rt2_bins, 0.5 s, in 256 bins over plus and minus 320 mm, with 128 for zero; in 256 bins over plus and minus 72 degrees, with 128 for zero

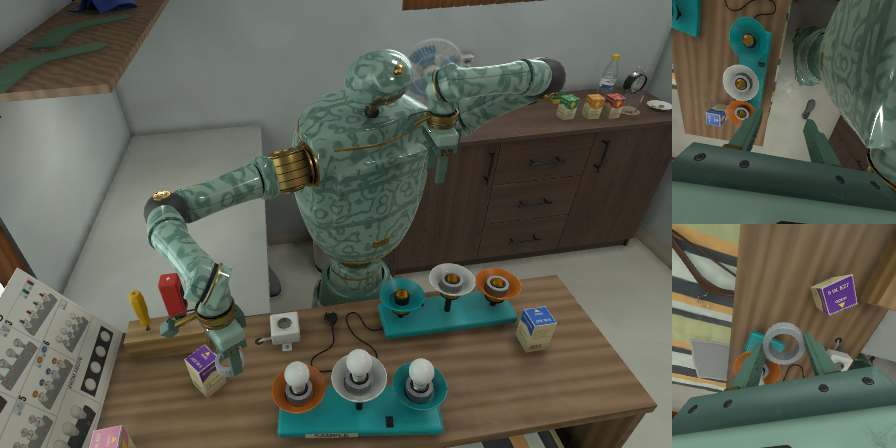R 427 -531 194, 0 -1 -100, -99 -17 0, 54. L 296 54 377, 0 0 -100, -94 34 0, 58. Base. Camera 1027 -581 949, -71 35 -61, 47 88 -3

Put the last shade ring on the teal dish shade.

0 128 177 151 128 128 171 144 128 128 128 128 128 128 121 128 128 128
